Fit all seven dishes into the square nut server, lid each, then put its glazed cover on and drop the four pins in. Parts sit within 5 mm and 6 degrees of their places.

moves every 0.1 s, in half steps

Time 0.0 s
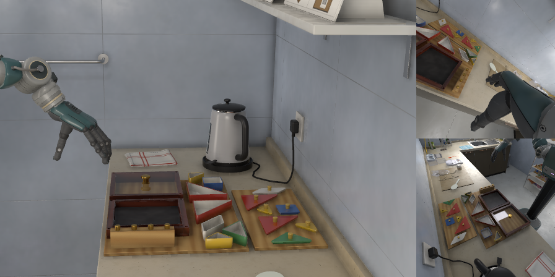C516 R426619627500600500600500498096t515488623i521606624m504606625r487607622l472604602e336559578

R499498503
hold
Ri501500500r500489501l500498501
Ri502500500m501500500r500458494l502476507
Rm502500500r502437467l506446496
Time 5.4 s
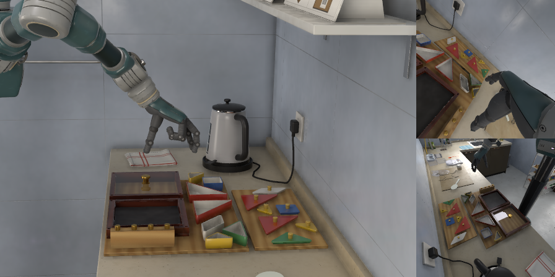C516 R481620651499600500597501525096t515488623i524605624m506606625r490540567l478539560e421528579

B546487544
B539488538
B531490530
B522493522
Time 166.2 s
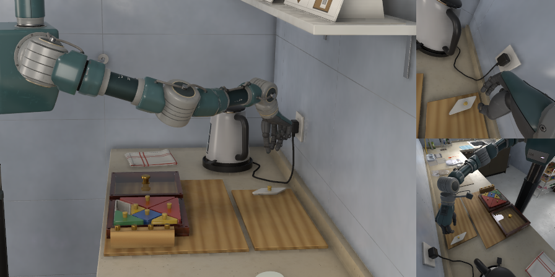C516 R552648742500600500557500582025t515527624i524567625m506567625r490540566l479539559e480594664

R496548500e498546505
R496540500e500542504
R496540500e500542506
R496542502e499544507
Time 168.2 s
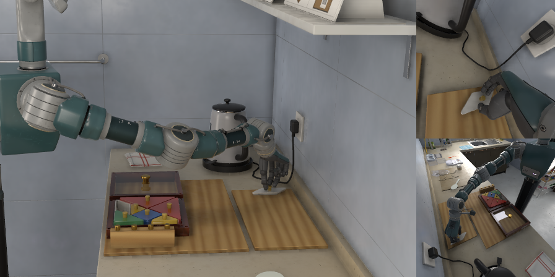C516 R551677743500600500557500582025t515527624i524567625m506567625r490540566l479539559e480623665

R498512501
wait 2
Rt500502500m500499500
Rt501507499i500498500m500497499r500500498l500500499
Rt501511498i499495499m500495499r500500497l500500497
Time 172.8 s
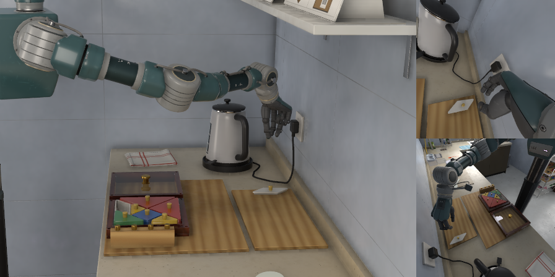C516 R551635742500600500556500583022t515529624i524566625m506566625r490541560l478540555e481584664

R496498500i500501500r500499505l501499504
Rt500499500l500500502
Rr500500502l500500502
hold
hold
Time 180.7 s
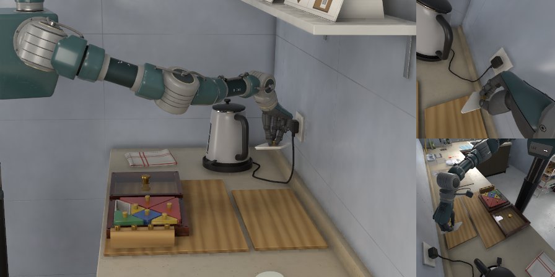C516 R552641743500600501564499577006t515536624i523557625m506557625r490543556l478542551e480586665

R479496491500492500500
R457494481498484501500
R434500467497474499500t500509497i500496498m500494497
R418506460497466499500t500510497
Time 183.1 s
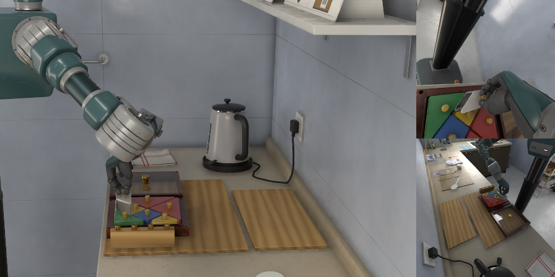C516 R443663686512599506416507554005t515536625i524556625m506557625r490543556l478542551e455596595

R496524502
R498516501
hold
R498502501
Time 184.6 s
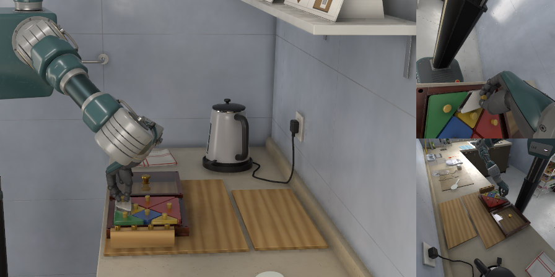C516 R443668686512599506416507554005t515536625i524556625m506557625r490543556l478542551e455598596

R492512497
R487506495498500501500
R493504499492500512500
R502506504487500525500
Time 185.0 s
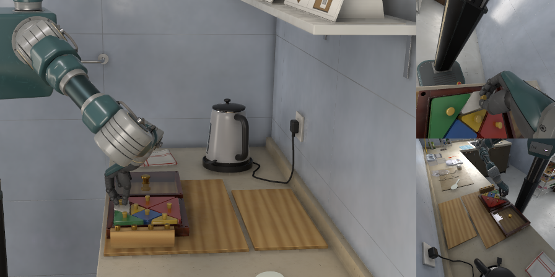C516 R442669685507600503416504554005t515536625i524556625m506557625r490543556l478542551e455598596

R508504510490500522500
R508502508
R502502504
R498504501
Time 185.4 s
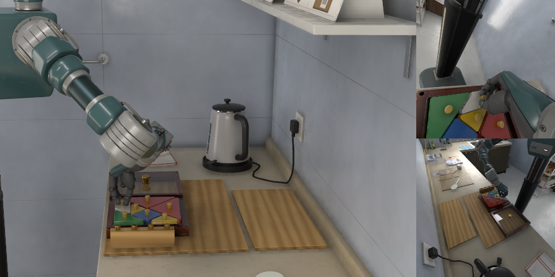C516 R443670686500600500415500553005t515536625i524556625m506557625r490543556l478542551e457600600

R498506501
hold
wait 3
R498494501
R498482501
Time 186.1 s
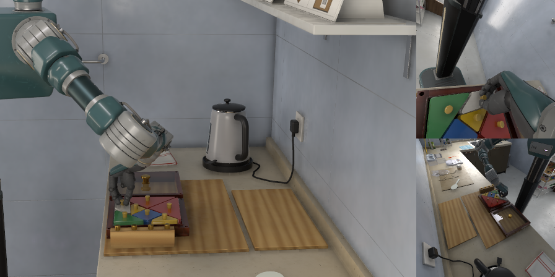C516 R443669686500600500415500553005t515536625i524556625m506556625r490543556l478542551e457600600

R498470505t501511496
R495466513
R492470532
R490478543
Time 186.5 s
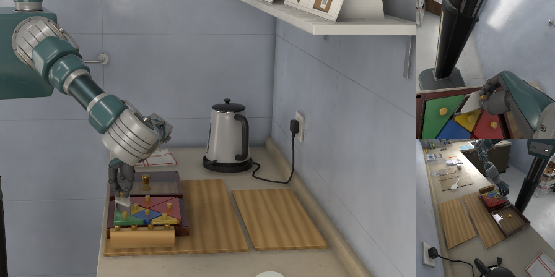C516 R443664689500600500415500553005t515536624i524556625m506556625r490543556l478542551e458599601

R491486541
R494492526
R496496512
R497498503
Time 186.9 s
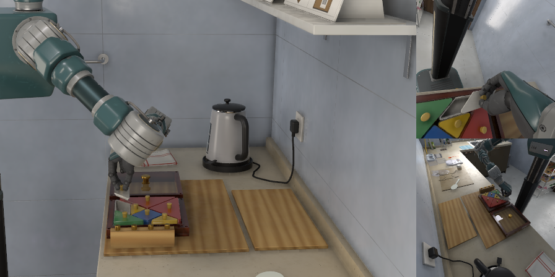C516 R442662695500600500415500553005t515536624i524556625m506556625r490543556l478542551e460602606

hold
hold
hold
R498508486496500506500
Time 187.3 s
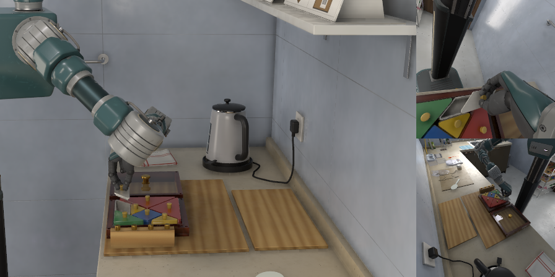C516 R442662695500600500415500553005t515536624i524556625m506556625r490543556l478542551e460602606

R502518469492502512500
R503522462490502513500
R502518469491502510500
R500512478495500509500
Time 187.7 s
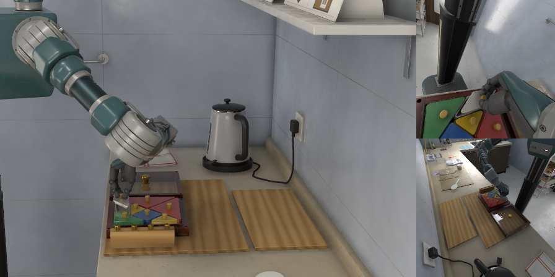C516 R442666688491599494416496555005t515536624i524556625m506556625r490543556l478542551e459601603

R499508487496500506500
hold
R497500499
hold
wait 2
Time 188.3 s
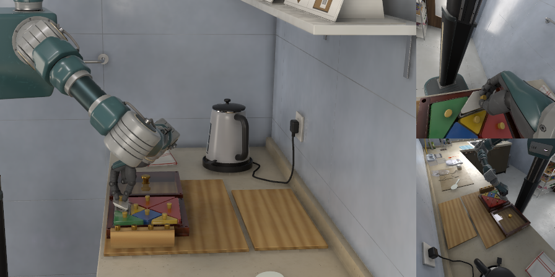C516 R442666686489599492416495554005t515536624i524556625m506556625r490543556l478542551e458601603

R498508501499500498500
R498516501498500496500
R503514503
R509504507500500496500
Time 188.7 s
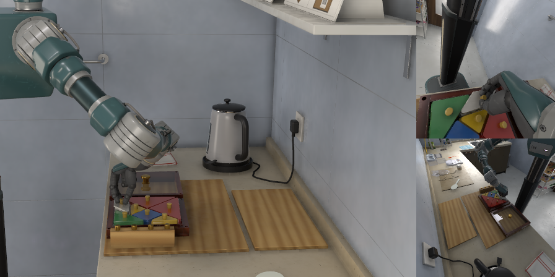C516 R443669686490599492416496554005t515536624i524556625m506556625r490543556l478542551e458602603

R504502505507500486500
R493506499513500475500
R487506495510500478500
R488502496
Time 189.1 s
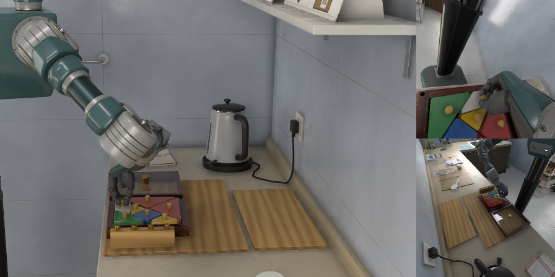C516 R443670686503600498416504555005t515536624i524556625m506556625r490543556l478542551e456600600

R494502500
R496504502
hold
hold
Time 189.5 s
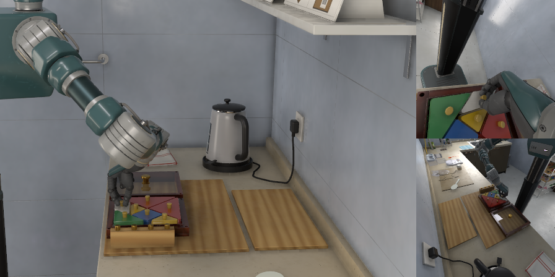C516 R443670686503600498416504554005t515536624i524556625m506556625r490543556l478542551e456601600

R498500501
hold
hold
hold
Rt500505499i499499500m500496499
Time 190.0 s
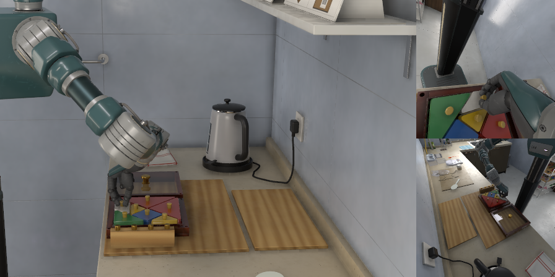C516 R443670686503600498416504554005t515536624i524556625m506557625r490543556l478542551e456601600

Rt499500500i500499500m500499500
Rt500499500i500501500m500501500
Rt500499500i500502500m500502500
Rt500499500i500503500m500503500
Rt500498500i500503500m500503500
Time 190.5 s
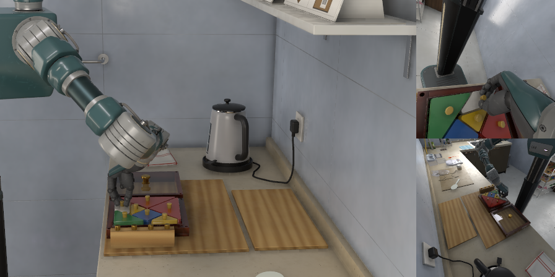C516 R443670686503600498416504554010t515533625i524558625m506559625r490543556l478542551e456601600

Rt500494500i500508500m500507500r500499502l500499503
Ri500508500m500507500r500498506
Rm500504500l501498506
Rt500499500i500504501l500499503
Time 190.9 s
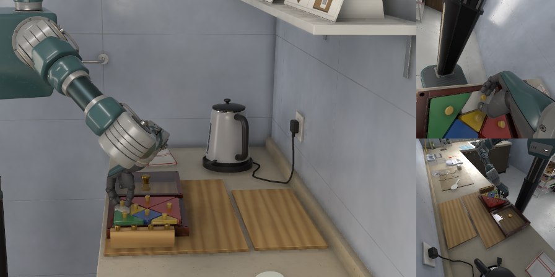C516 R443670686503600498416504554023t515528625i524566625m506565625r490541562l478540556e456601600

R498488501t500496500i500507501m500505501r500500502l500500503
R498468501t500490499i500514500m500510500r500500502l500500502e508482492
R501458513502506499500t500491500i500509500m500509500r500500502e511482495
R503464533500518500500i500503500r500500502l501500501
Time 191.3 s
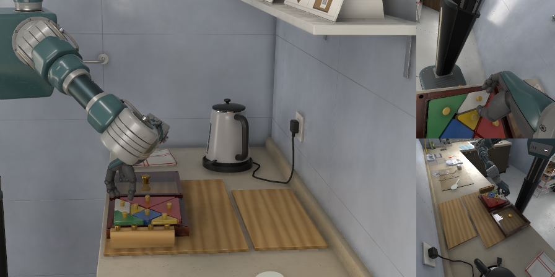C516 R443664688503600499418504557042t515519624i524578625m506575625r490541564l478540558e457598599

R510478561501534502500t500498500i500498500r500500502l501500501
R517486586501548502500
R520492600501556502500
R521494606502560499500l500499501
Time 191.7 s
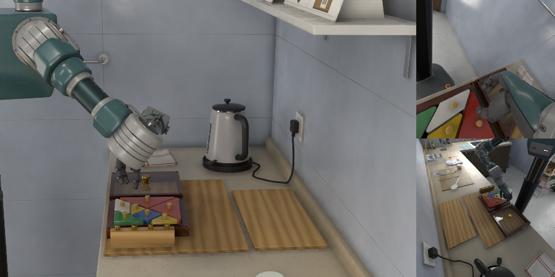C516 R447662705501600498441502581042t515518624i524576625m506576625r490541566l479540559e460603606

R521496608502560499500
R521498606502560499500
R521500606504562498500
R521502606504562498500
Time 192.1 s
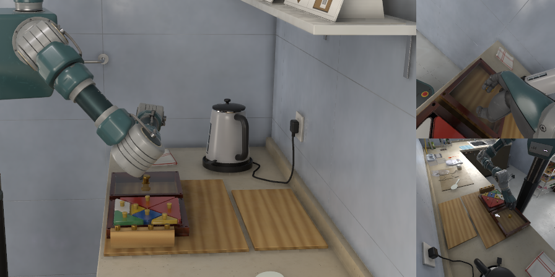C516 R451662726500600499480501598042t515519624i524576625m506576625r490540566l478539560e460613621

R517506593504554498500
R515508572502540499500
R509510546502526499500
R505512526501516497500
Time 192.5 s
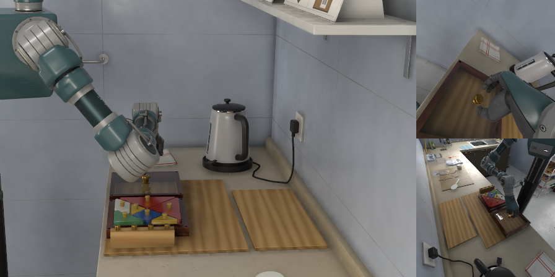C516 R454663740499600500506500600042t515519624i524576625m506576625r490540566l478539560e456621633

R500512511
R497508503
hold
R496500502500500500500
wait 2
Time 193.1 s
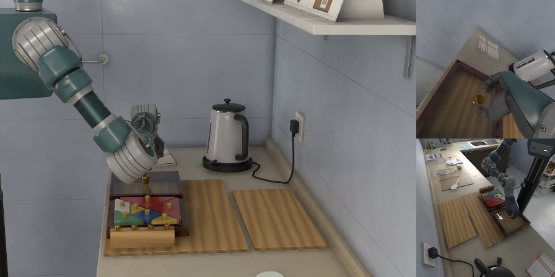C516 R454664740500600500508500600042t515519624i524576625m506576625r490540566l478539560e455622635

R498516501
R497530499
R497536499
R497528499
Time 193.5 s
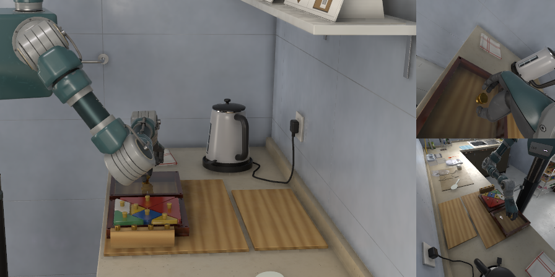C516 R455670740500600500508500600042t515519624i524576625m506576625r490540566l478539560e453623634

R498518501
hold
hold
Rt500503500i500498500m500497500
Rt500505500i500495500m500495500
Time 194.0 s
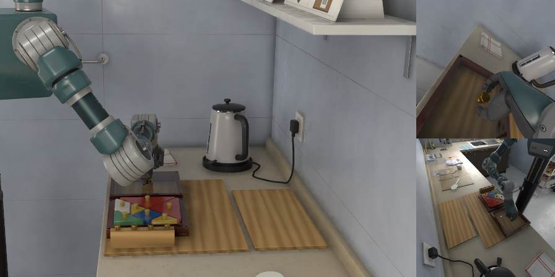C516 R455671740500600500508500600041t515519624i524575625m506575625r490540566l478539560e453624634

Rm500495500
Rt500504500i500495500m500495500
Rt500504500i500496500m500495500
Rt500504500i500495500m500495500
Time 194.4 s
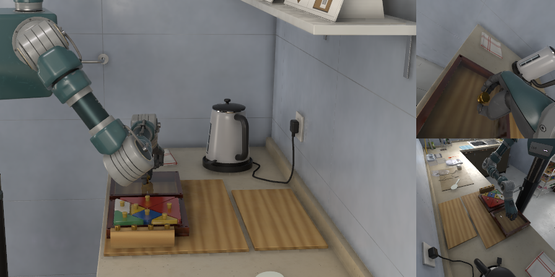C516 R455671740500600500508500600029t515525624i524569625m506568625r490540566l478539560e453624634

Rt500504500i500495500m500495500
Rt500504500i500495500m500495500
Rt500504500i500495500m500495500
Rt500499500i500495500m500495500
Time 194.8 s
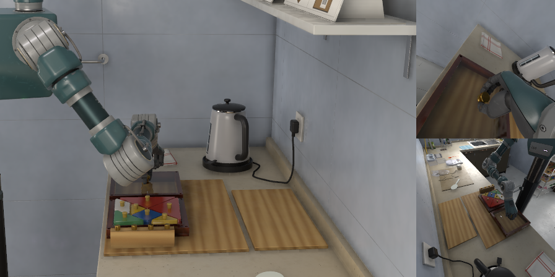C516 R455671740500600500508500600019t515528625i524563625m506562625r490540566l478539560e453624634

Rt500499500i499500500m500497500
Rt501511497i499496498m500496498r500500499l501501499
Rt502522493i498491496m499492495r500500497l501500497
Rt503529489i498487495m499488493l501500497
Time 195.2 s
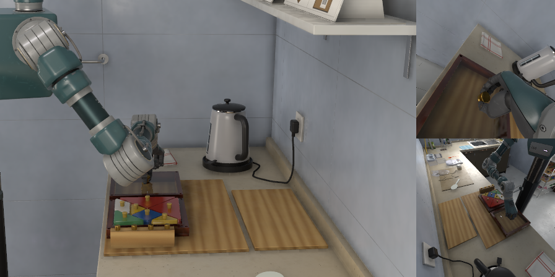C516 R455672740500600500508500600014t516531624i523561625m506559624r490540564l479539558e453624634

R496496502t502526490r500500497l501500497
R496486502i498487496r500500497l501500497
R498474501
R499460503r500500497l500500498
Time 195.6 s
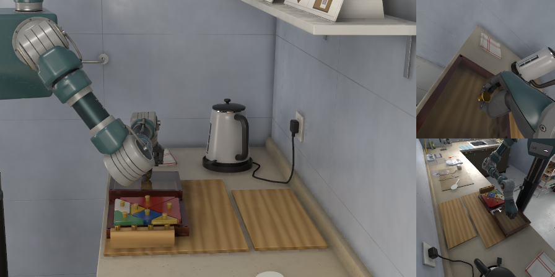C516 R455669740500600500508500600011t515533623i523560625m506559624r490540561l479539555e453624634

R499454503
R496452502t502522492i498487495m500488495r500501497l500501498
R496458502
R496474502
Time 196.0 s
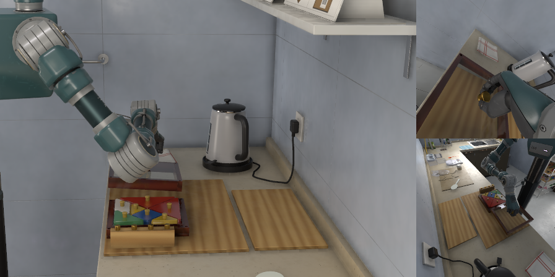C516 R455661740500600500508500600011t516533623i524560625m507559624r490541558l479540552e456622634

Rr500501499l500501499
R496496502
hold
R498494501r500501499l500501499
R500480494
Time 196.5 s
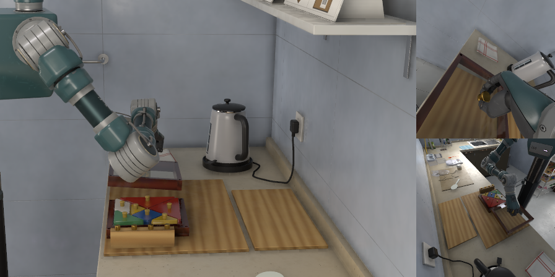C516 R454660740500600500508500600011t516533623i524560625m507559624r490542557l478541551e456621635

R499464483
R502462458499500498500
R504470433501500497500
R506480406500500496500
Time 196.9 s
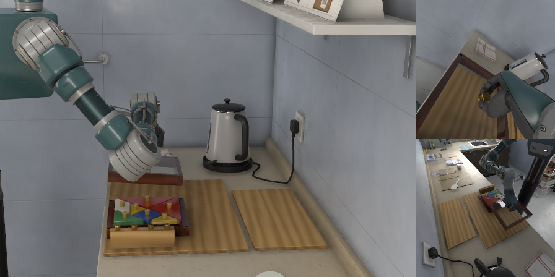C516 R455654732501600500508500600011t516533623i524560625m507559624r490542556l478542551e457618627

R507484388500500496500
R507492378500500494500
R507494378
R505500378500500496500
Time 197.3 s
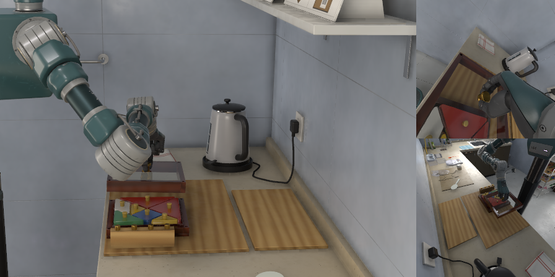C516 R458652708505600501508498600011t516533623i524560625m507559624r490542556l478542551e452608602

R508502384500502496500
R507506402500500496500
R505506424498500496500
R503506451498500496500
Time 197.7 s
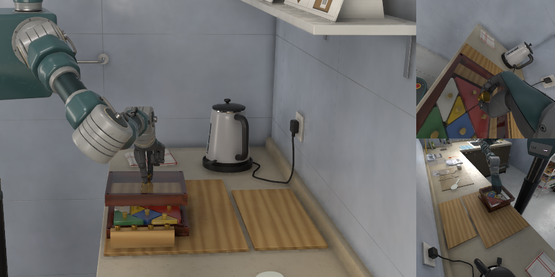C516 R460653687508600502508498600011t516533623i524560625m507559624r490542556l478542551e445592583

R500506470
R498508486
R498508494
hold
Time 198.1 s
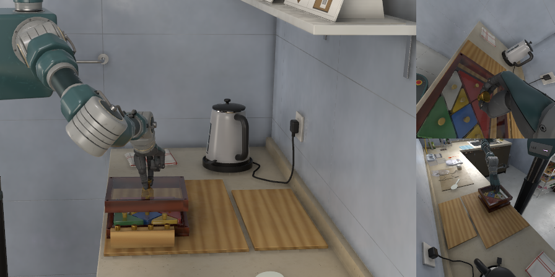C516 R460656683509600501508498600011t516533623i524560625m507559624r490542556l478542551e443588580

hold
R496498502
hold
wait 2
R497504499502500499500
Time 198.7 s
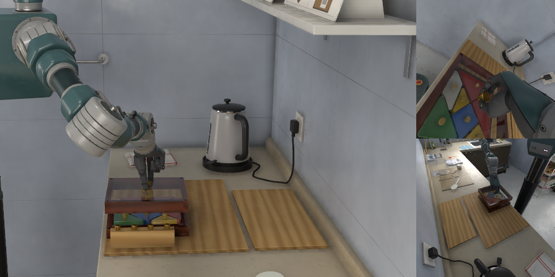C516 R460656683509600501508498600011t516533623i524560625m507559624r490542556l478542551e443588580

R495510498503498497500
R495514498
R495514498503498497500
R496512500
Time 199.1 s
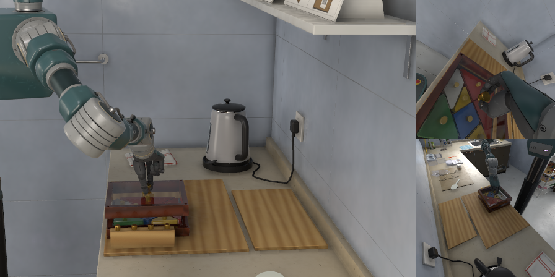C516 R460659683510599503507496600011t516533623i524560625m507559624r490542556l478542551e442589580

R496508500
R496506502
R496506502
R496504502
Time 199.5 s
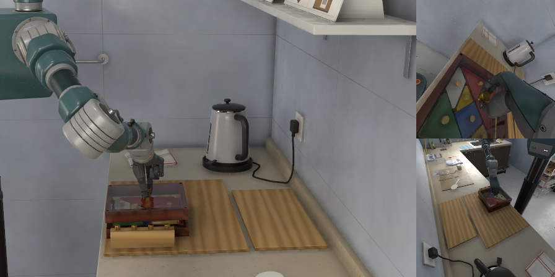C516 R460661682511599504507496600011t516533623i524560625m507559624r490542556l478542551e441589580

hold
hold
hold
Rt500523492m499489495r499501500
hold
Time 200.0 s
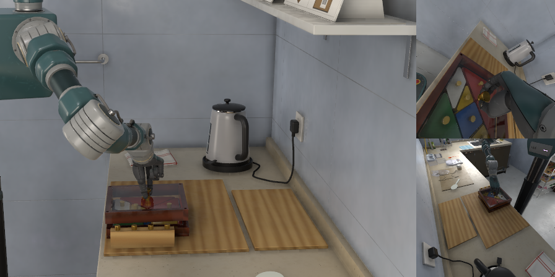C516 R460662682511599504507496600011t515533623i524560625m506559625r490543556l478542551e441590580

hold
R498500501
R497504499
R497506499
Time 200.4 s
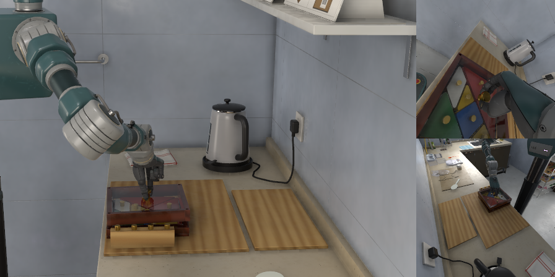C516 R460663682511599504507496600011t514533624i524560625m506559625r490543556l478542551e441590580

R498506501
R500504504
R501502508t503522491m499488494
R503500507498502501500
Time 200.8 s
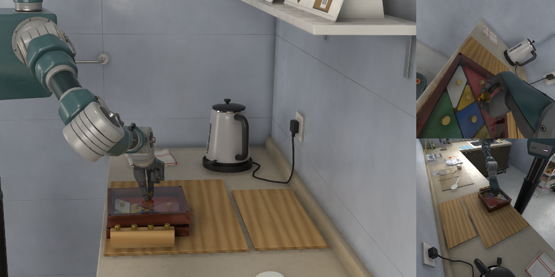C516 R460664683511599504507496600011t515533623i524560625m506559625r490543556l478542551e441591581

R500502506496502502500
R499502503496500502500
R498502501
R498500501498500501500
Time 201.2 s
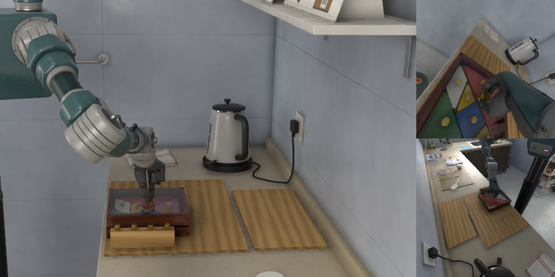C516 R460665683509600502507497600011t515533623i524560625m505559624r490543556l478542551e442592582

hold
hold
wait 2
R498492501
R498484501
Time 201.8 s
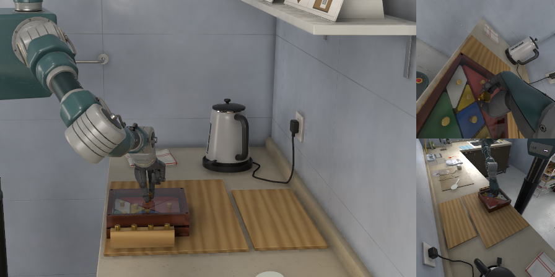C516 R460665683509600501508498600011t515533623i524560625m505559624r490543556l478542551e442592582

R499482503499500503500
R502484504498500505500
R499490503
R499492503
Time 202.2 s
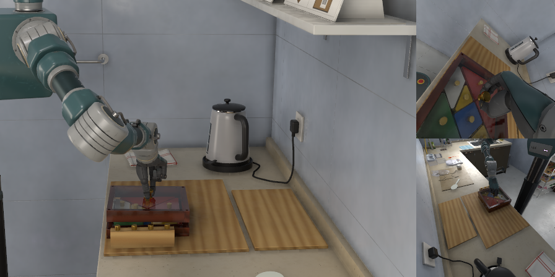C516 R461662683507600500508499600011t515534623i524560625m505559624r490543556l478542551e443591582

hold
hold
Rt501522492i498486495m500489495
hold
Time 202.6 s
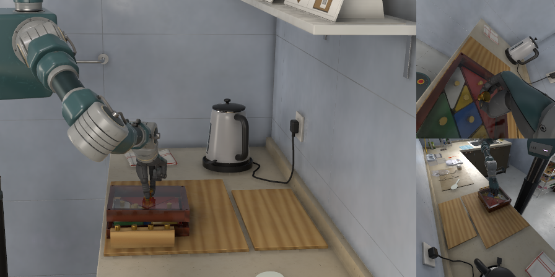C516 R461662683507600500508499600011t515534623i524560625m506559625r490543556l478542551e443591582

hold
R498502501501498502500
R497506499503498501500
R497508499
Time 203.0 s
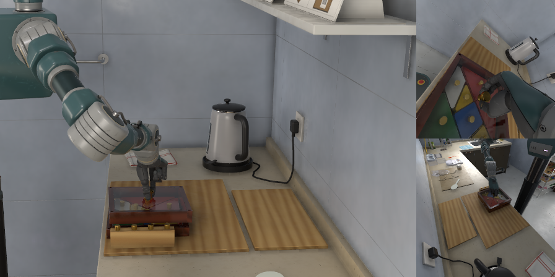C516 R461663683506600502507498600011t514533623i525559625m506559625r490543556l478542551e443591582

R496506500
R495506498500498500500
R491508495
R491510495502500499500
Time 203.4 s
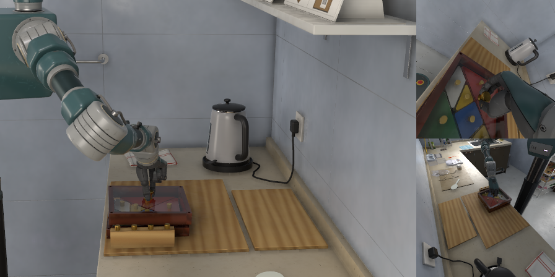C516 R461664683507600503506497600010t514533623i525559624m506559624r490543556l478542551e443591582

R491512495501500497500
R492514497
R493516499500500500500
R495516498500500500500
